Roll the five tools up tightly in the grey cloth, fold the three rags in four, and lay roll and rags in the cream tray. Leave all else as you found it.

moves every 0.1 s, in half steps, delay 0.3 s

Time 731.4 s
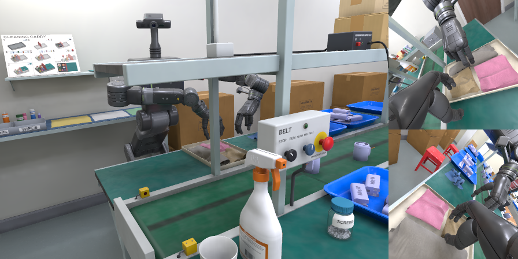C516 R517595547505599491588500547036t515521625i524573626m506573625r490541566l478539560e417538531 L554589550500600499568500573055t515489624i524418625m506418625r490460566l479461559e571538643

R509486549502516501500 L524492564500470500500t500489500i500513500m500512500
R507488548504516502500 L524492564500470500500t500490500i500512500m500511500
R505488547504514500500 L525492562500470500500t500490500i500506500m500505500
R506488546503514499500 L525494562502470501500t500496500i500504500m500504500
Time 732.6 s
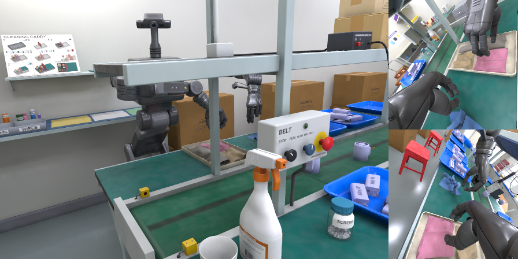C516 R522590573501600496598500518039t515520625i524574626m506574625r490541566l478539560e428534534 L569587585501600500516500599008t515465624i524442625m506442625r490460566l479461559e573530685

R513496531502516501500e533498515 L529502553500470500500
R513498531502518501500e532504516 L528502555500470500500
R512498533504518500500e532506516 L530502556500470500500
R513498531503516499500 L528502550500472500500
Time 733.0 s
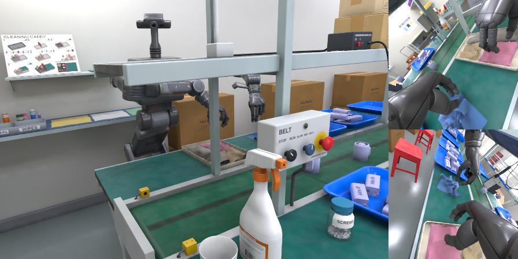C516 R525590579500600497600500507039t515520625i524574626m506574625r490541566l478539560e434534537 L576588596500600500496500600010t515466624i523440626m506441625r490460566l478461560e570528696

R510498525503514499500 L523502543503476499500
R508498520502510501500 L516500531503482499500
R503498511 L507500517500490500500
L502498505
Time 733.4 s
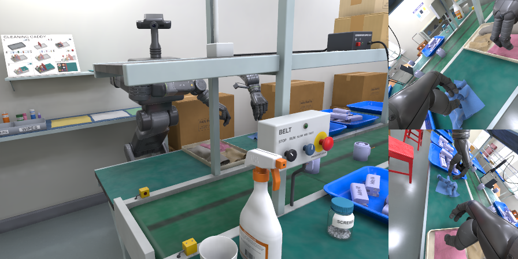C516 R528590585500600499600500495039t515520625i524574626m506574625r490541566l478539560e439536540 L581589606500600500476500597010t515466624i523440626m506441625r490460566l478461560e566526705

hold
hold
hold
hold
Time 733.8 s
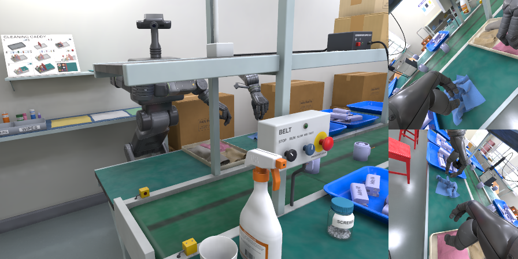C516 R529590587499600500600501493039t515520625i524574626m506574625r490541566l478539560e441536541 L583590608500600500472500596010t515466624i523440626m506441625r490460566l478461560e565525707

L496498498
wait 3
R490496497 L496504500501506498500
R483496494 L492510498501512498500
R476494490 L487520498500520500500
R470494489 L487526498500526500500
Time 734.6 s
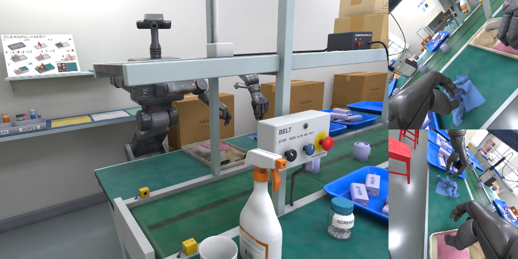C516 R529590587499600500600501493039t515520625i524574626m506574625r490541566l478539560e440536540 L583590608500600500472500596010t515466624i523440626m506441625r490460566l478461560e565525707

R466494487 L487530498500530500500
R466494487 L486530497500530500500
R467494485 L485530499500530500500
R466494487 L485528499500530500500
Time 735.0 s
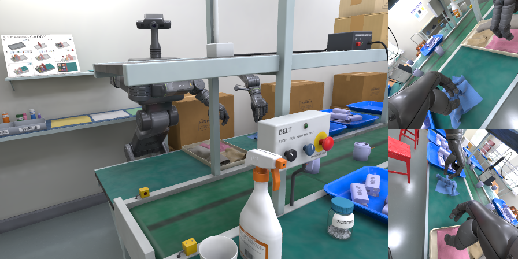C516 R524589585500600500600500493039t515520625i524574626m506574625r490541566l478539560e435536538 L581594607501600500487500599010t515466624i523440626m506441625r490460566l478461560e566526705

R466494487 L485528499500530500500
R466494487 L484530496500530500500
R467494485e471490487 L484530496500532500500
R467494485 L486530497500530500500
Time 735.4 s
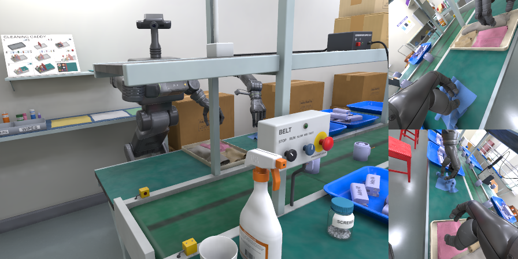C516 R518589582500600500600500493039t515520625i524574626m506574625r490541566l478539560e429535535 L578601607500600500508500600010t515466624i523440626m506441625r490460566l478461560e568528702

R469494486 L489526499498522499500
R471496490 L491522500498512499500
R476498490 L496518500500506500500
R479498489 L497516501
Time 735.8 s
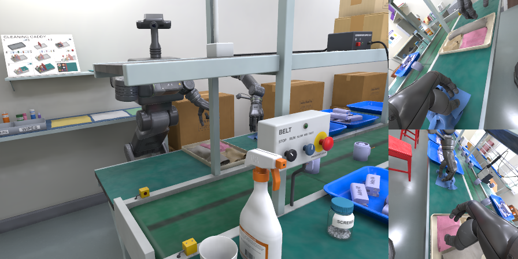C516 R511588579500600500600500493039t515520625i524574626m506574625r490541566l478539560e423534532 L576607606500600500528500596010t515466624i523440626m506441625r490460566l478461560e569530698

R479498489 L497518501
R479498489 L497516501
R481498493 L498512499
R486498493 L500508500
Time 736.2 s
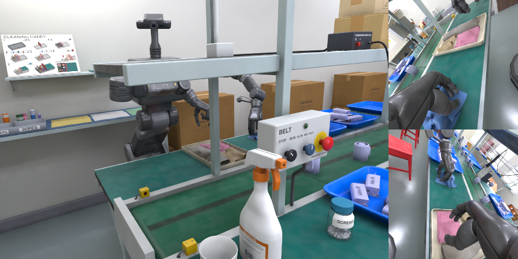C516 R507587577500600500600500493039t515520625i524574626m506574625r490541566l478539560e418534531 L575612606500600500532500595010t515466624i523440626m506441625r490460566l478461560e570532696

R491498495
L499502502
hold
Li501500500
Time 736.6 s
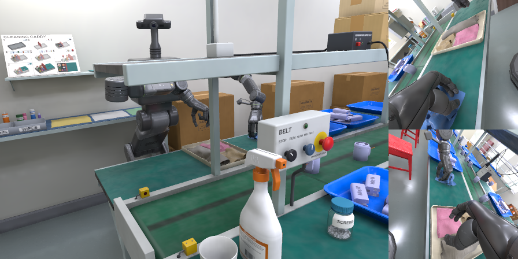C516 R504587575500600500600500493039t515520625i524574626m506574625r490541566l478539560e415534530 L575614606500600500532500595010t515466624i523441625m506441625r490460566l478461560e570532696

Lt501499500
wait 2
L490502497
L484502492
L471502485i500499500
L463502479
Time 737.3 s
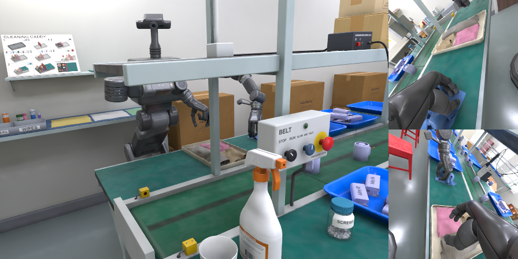C516 R504587575499600500600501493039t515520625i524574626m506574625r490541566l478539560e415534530 L575614606500600500532500595010t515466625i524441625m506441625r490460566l478461560e570532696

L459502475e506502479
L459502475
L461502476t502498499i500499500
L461502476t502497499
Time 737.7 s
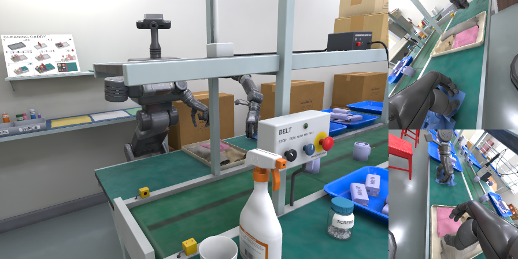C516 R504587575499600500600500493039t515520625i524574626m506574625r490541566l478539560e415534530 L570614602500600500532500595011t514467625i524441625m506441625r490460566l478461560e571533693

L461502476
L461502476i500498501
L459502475t502498500
L461502476
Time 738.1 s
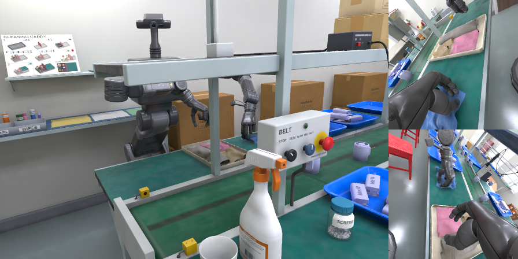C516 R504587575499600500600501493039t515520625i524574626m506574625r490541566l478539560e415534530 L563614597500600500532500595009t515466624i524442625m506441625r490460566l478461560e572534689

L461502476i500497501
L460502477t501499500i500496501
L458502476
L459502475t501500500i501496501
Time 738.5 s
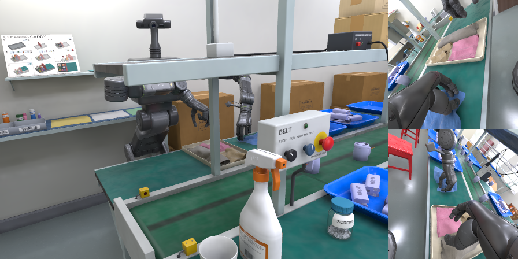C516 R504587575499600500600501493039t515520625i524574626m506574625r490541566l478539560e415534530 L556614592500600500532500595008t515465624i523442625m506441625r490460566l478461560e573536685

L461502476
L463502476
L467502481
L473502486e502502479
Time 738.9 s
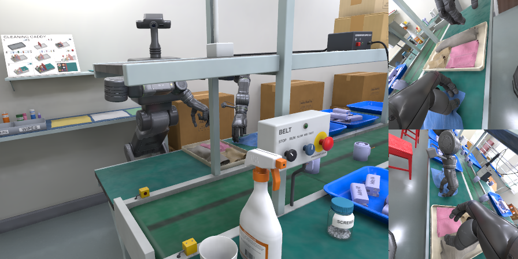C516 R504587575499600500600501493039t515520625i524574626m506574625r490541566l478539560e415534530 L549614587500600500532500595009t515465624i523441625m506441625r490460566l478461560e573538680

Li501496501
L492502498
hold
hold
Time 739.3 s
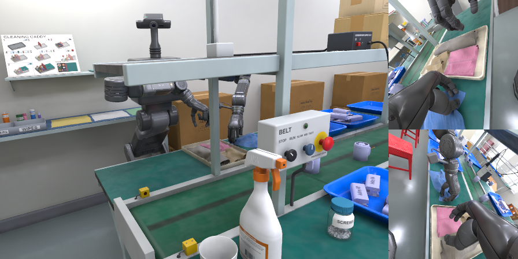C516 R504587575499600500600501493039t515520625i524574626m506574625r490541566l478539560e415534530 L544614584500600500532500595010t515466624i523441625m506441625r490460566l478461560e574538676

L496494500t501503500i501493501m500496500
L496486500t501510500i501486501m500490500
L497474501t500516500i501480500m500486500
R497498501 L499466502t499513500i500490499m500488500
R501500503 L502462505t499507500i499497499
R507502504 L508464511500498500500i499503500
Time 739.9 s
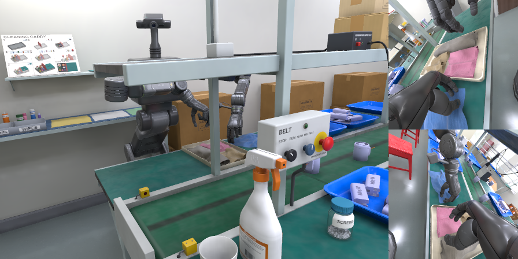C516 R504587575499600500600501493039t515520625i524574626m506574625r490541566l478539560e415534530 L544613584500600500532500595023t516471624i525431626m506434625r490460566l478461560e574538677

R521504506501502498500 L520468526500494500500
R535508511 L535474542500492500500
R543510513498504499500 L543476551500490500500
R545512514e548506516 L545476552500490500500
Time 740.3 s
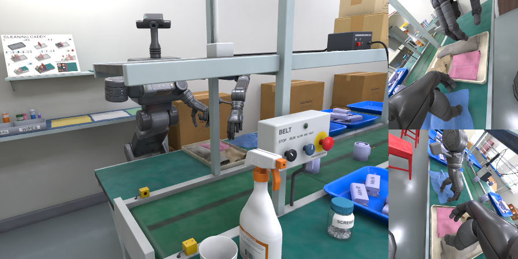C516 R505588575499600500600501493039t515520625i524574626m506574625r490541566l478539560e417534531 L545606585500600500531500595041t515481624i524425625m507425625r490460566l478461560e574535681

R543512513500502500500e547504517 L545478552501488498500
R543512513501502498500e545506518 L543480551501488498500
R546512512501504498500 L542482550500490500500
R549516514 L540486545500490500500
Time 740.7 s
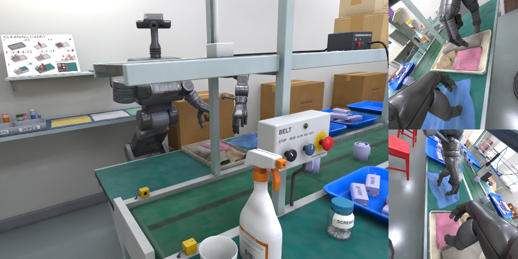C516 R514591578500600499600500491039t515520625i524574626m506574625r490541566l478539560e426536534 L554601595500600500525500597041t515481624i524425626m507425625r490460566l478461560e571530694

R551518515498504499500 L538496540500490500500
R553522516499504497500 L536502534500492500500
R554522514499504497500 L535504533500492500500
R554524514499504497500 L534504531500492500500
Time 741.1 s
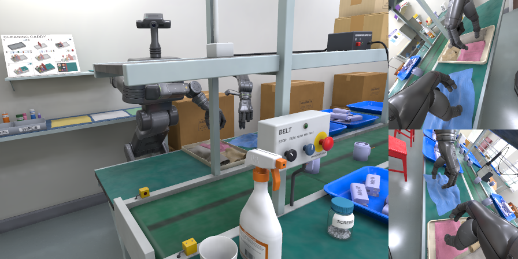C516 R524594580500600500599500489039t515520625i524574626m506574625r490541566l478539560e435539538 L563599605500600500517500599041t515481624i524425626m507425625r490460566l478461560e567527703

R554522517499504497500e545534539 L532504530500490500500
R553522516e542540541 L533504532501490498500
R543518513501502498500e534532535 L525502526
R529510508499502497500e524524528 L520500519500496500500
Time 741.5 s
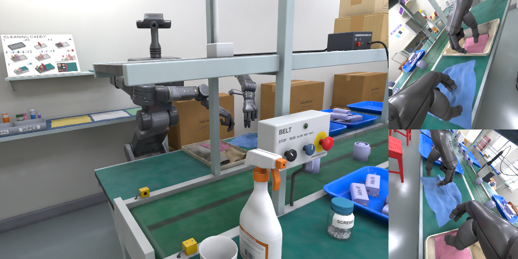C516 R535599583501600499599499486039t515520625i524574626m506574625r490541566l478539560e445544545 L570600612500600499512501599041t515481624i524425626m507425625r490460566l478461560e564525708

R515506505e513518518 L509500509
hold
hold
hold
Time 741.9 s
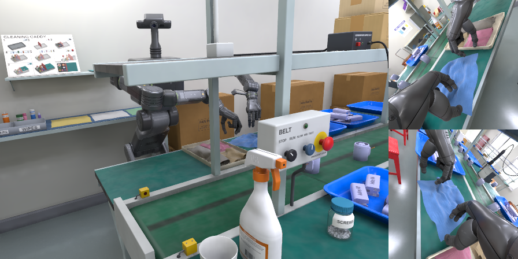C516 R543602586501600500599499485039t515520625i524574626m506574625r490541566l478539560e449549551 L576601617500600499507500600041t515481624i524425626m507425625r490460566l478461560e563524711

R499504497 L497504501501498498500
R502510496500496500500 L498512499500496500500
R503518495501494503500 L496522498500494500500
R504522493501492503500 L497526496500492500500
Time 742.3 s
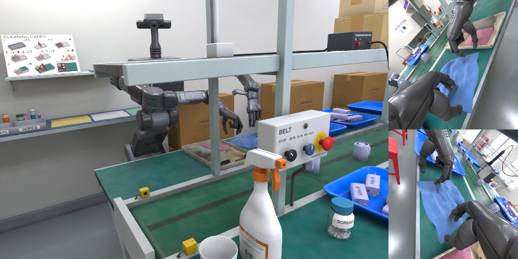C516 R544603586502600499599498485039t515520625i524574626m506574625r490541566l478539560e449549551 L576601617501600500506500600041t515481624i524425626m507425625r490460566l478461560e563524711

R505524491500490500500 L497530496500492500500
R505524494500490500500e499522511 L497530496500492500500
R505520496500492500500e500526513 L498524499500494500500
R502516496500494500500e501522512 L498516499501494498500
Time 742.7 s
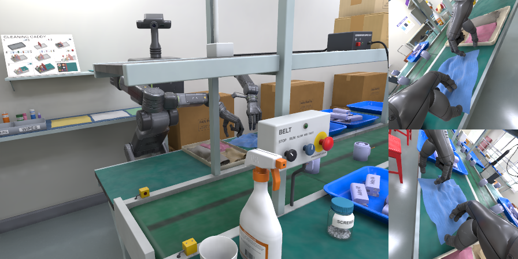C516 R545607584501600500600499490039t515520625i524574626m506574625r490541566l478539560e449551552 L576607616500600500502500600041t515481624i524425626m507425625r490460566l478461560e564525709

Re501512507 L498508499
hold
R498498499500500500500
hold
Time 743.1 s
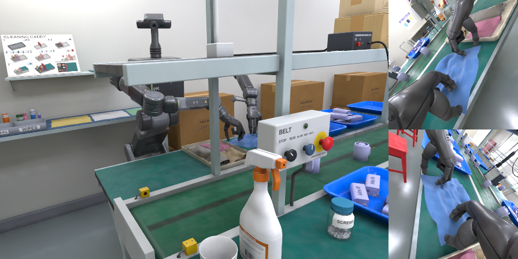C516 R546611584500600500600500495039t515520625i524574626m506574625r490541566l478539560e449555553 L576611616500600500498500600041t515481624i524425626m507425625r490460566l478461560e565526707

hold
R499504502 L497504501
R499512502 L498512499
R497518501 L498516499
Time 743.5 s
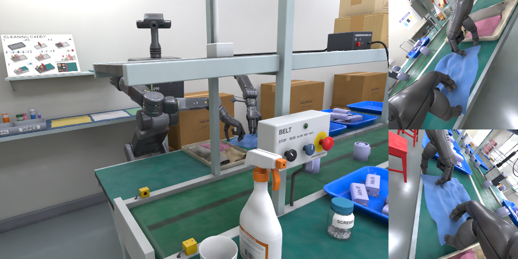C516 R546611583500600500600500495039t515520625i524574626m506574625r490541566l478539560e449555553 L576611616501600500498500600041t515481624i524425626m507425625r490460566l478461560e565526707

R498518499 L498514499
L498510499
hold
Li500499500
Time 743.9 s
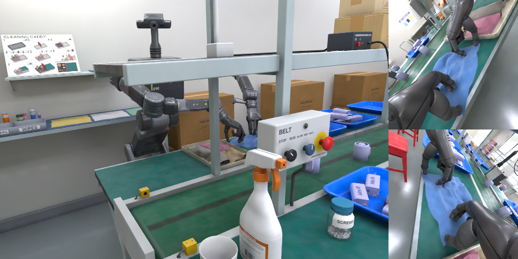C516 R546614584500600500600500495040t515519625i524574626m506574625r490541566l478539560e449557554 L576614616501600500498500600041t515481624i524425626m507425625r490460566l478461560e565527706

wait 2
Rt500504500i500497500m500497500 Lt500497500i500503500m500502500
R498506499t500506500i500495500m500495500 L498502499t500495500i500505500m500504500
R501506498i500494500 L497502496m500504500
Rt500503500i500494500m500495500 Lt500495500i500505500m500504500
R502506496t501502499i500494499m500495500 L498504495t500495500i500505500m500504500
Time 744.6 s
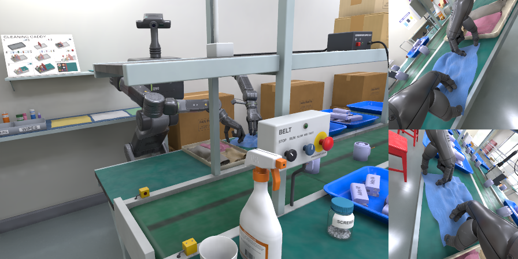C516 R546614584500600500600500495038t515519625i524573626m506572625r490541566l478539560e449557555 L576614616501600500498500600038t515481624i524427625m506427625r490460566l478461560e566527706

R501506498i500494499m500495500 Lt500495500i500505500m500504500
R501506498i500494500m500495500 L497504496t500494500i500506500m500504501
R501506498t501501500m500495500 L497504496t500493500i500506500m500504501
R502504496i500496500m500495500 L497504496t500493500i500506500m500505500
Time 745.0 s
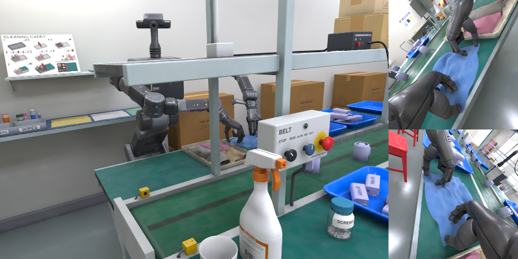C516 R547614584500600500600500495032t514519624i524566625m506566625r490541566l478539560e450557555 L576614615501600500498500600030t515478625i524432626m506432625r490460566l478461560e566527705

R501506498i500495500m500495500 L499504497t501493499i500507499m500506499
R501506498i500495500m500495500 L498504495t501497499i500507499m500506499
R501506498i499494500m500495500 Li500506500m500505500
Ri499494500m500495500 Li500504500m500504500
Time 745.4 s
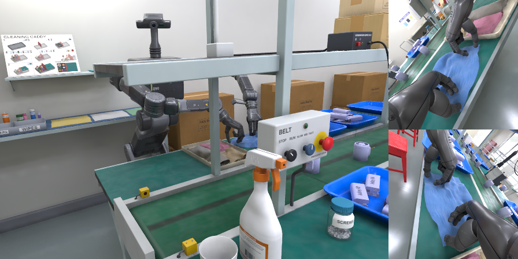C516 R548614584500600500600500495027t515518624i524562626m506560625r490541566l478539560e450557555 L576614614501600500498500600021t514474625i524439626m506438625r490460566l478461560e566527705

Ri500493500m500495500 Li500505500m500505500
R496504498i500498499m500495500 L498502499i500505500m500505500
Rm500494500 L497500501t500498500i500505500m500505500
Rm500494500 Li499506499m500505500
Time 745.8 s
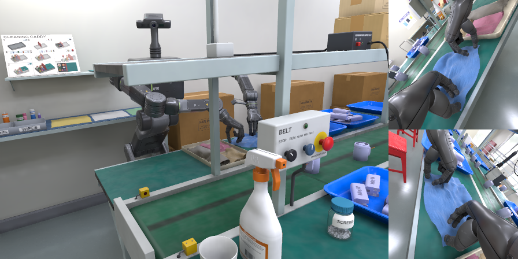C516 R549614584501600500600499495021t515519624i524557627m507554626r490541566l478539560e450557556 L576614614501600500498500600014t515474625i524445626m506444625r490460566l478461560e566528704

Rt500507499i499496499m500499499 Li499506499m500505500
Rt500514498i499492498m499497497r500500498l501500498 Lm500505500
Rt501520496i498490497m499495496r500500497 Lt501492498i499503499m499502498r500500499l501500499
Rt501518496i498492498m499494497l501500497 Lt501484496i499504498m499505497r500500497l501500497
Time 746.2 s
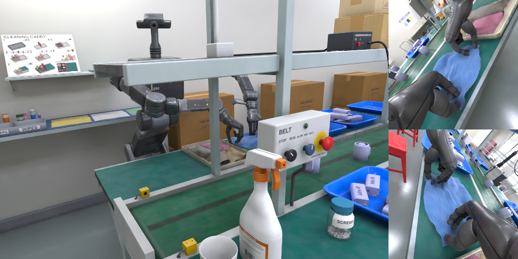C516 R549614584500600500600500495016t515520624i524555625m507548625r490541566l478539560e451557556 L576614614501600500498500600006t515472625i524451625m507450625r490460566l478461560e566528704

R498500499t501512497i499494499m500495498r500500497 Lt502479494i498506497m499507496
Rt500509498i499495499m500495498r500500497l501500497 Lr500500497l501500497
Ri499495499m499495499 Li498505498r500500497l501500497
R497494501t501509498i499494498r500500497l500500498 L498492499r500500497
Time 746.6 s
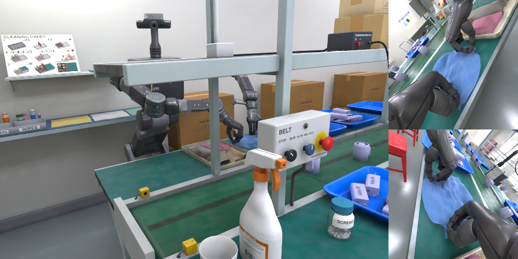C516 R548614584500600500600500495000t516536622i522546623m506544622r490540563l479539557e450557556 L576614614501600500498500600000t515462622i523455624m506454624r490460564l479461558e566528704

R497488501t501510497i499493497l500500498 L498488499i497507497r500500497l500500498
R498482499i498493497r500501497l500500498 L498480499t501489497m499504498r500500497l500500498
R498476499t501510497l500501498 L498476499t501489496l500500498
R496468498r500501498l500501498 L499468497497502501500m500504498r499499498l500499498
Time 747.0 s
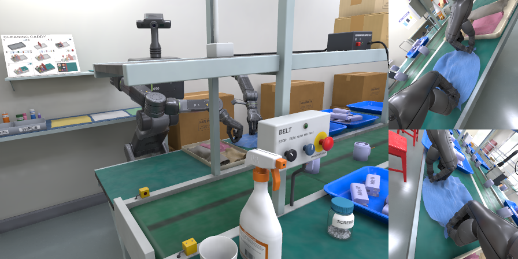C516 R548614584500600500600500495000t516537622i523545624m504540622r490540560l479540554e450556556 L576613614501600500498500600000t515461622i523454624m506456623r491460561l479461555e566527705

R495462497499500497500t501510497 L498462495t502489496r499499498
R495456497500500496500r499501499l500501499 L500454491496502500500l500499499
R493452496500502496500 L503450490496504500500i499505498m500502498r500499499l500499499
R493448496500502496500i498497498m501502499r500501499l500501499 L503448490496504500500t501488496l500499499
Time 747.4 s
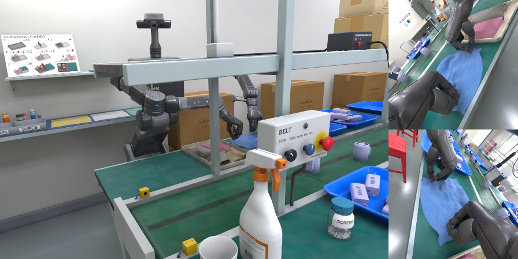C516 R548608583501600500600499495000t516538623i523545624m504540622r490541557l479540552e450554554 L576608613500600499499501600000t515460623i523453624m506456623r490460558l479460552e565526707

R495450497500502496500r500501499e498476486 L503450490496504500500t501492498i499503498m499500499r500499498l500499499
R495466497t501509497i499497498m501502499r500501499 L501466494t500502500i500498500m499496501r500499498l500499499
Rt500500499i501501500m501504502r500501498l500501498 Lr500498500l500500501
Rt499496501i502503501m501505503r500501500l501500500 Lr500499502l501501502
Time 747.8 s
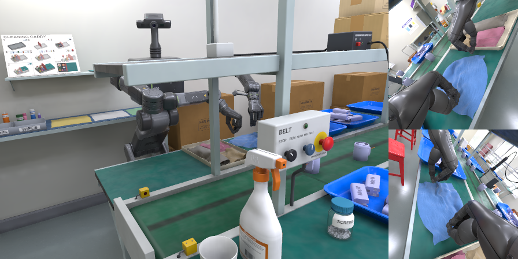C516 R547598582504600499600496494000t515538623i522546624m505543622r490542556l478542551e449550551 L577598611500600496501504600000t516460623i524452625m506455623r490459557l478459551e564525709

R500498500r500500502l501499502 Lr500500503l501501503
Ri501504501r500499504l501498504 Lt500496499i499503499m500502499r500501503l501501503
Rt501504499i500502500m500499499r500498504 Lt500505502i500499501m501498502r500501504l500501503
Rt501505498i500503500r500499502 Lt500505502i502490501m501489502r500501505l500501504
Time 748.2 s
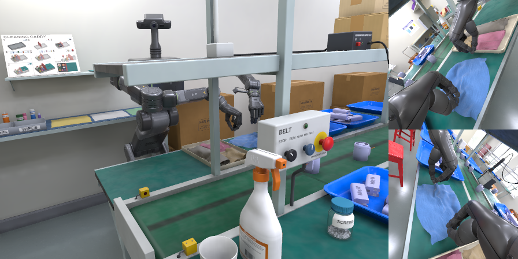C516 R547597582504600500600496493000t515534623i523545624m506548624r490543556l478542551e449549550 L578596611500600496502504600000t516462623i524451625m505451624r490458558l479459553e564525709

R497502501t501499500i502509502m500507501r500500502l500500502 L497500501t500510501i502484501m500483501r500501503
R497506501t500488502i503521503m500520502r500500502l500500503 L497506501t500513501i500481500m500481500r500500502
R497510501500498500500t500483502i502527502m500523501r500497504l500499503 L496510503t500515500i500483499m500482499r500500502l500500502
R497512501499498502500i501522499m500520500r500498504l500500502 L498514504503502499500i499488499m500489500
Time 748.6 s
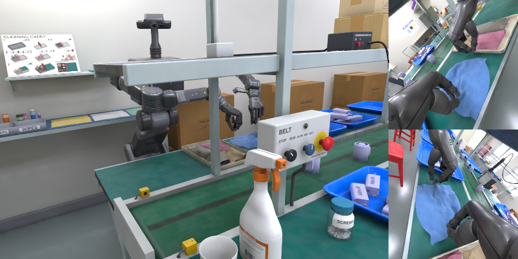C516 R547597582504600500600496493000t515535623i522546624m506548624r490542560l479540554e449549550 L578597611500600496502504600009t515467624i525443626m506442626r490459563l478460557e564525709

R497514501501498503500t500492500i499513499l500500502 L498514504m500494500r500500502
R497516501i499506499r500500502 L498516504l501500501
R497516501r500500502l500500502 L497514505r500501501
R497514501499498502500r500501501 L495514504502502501500
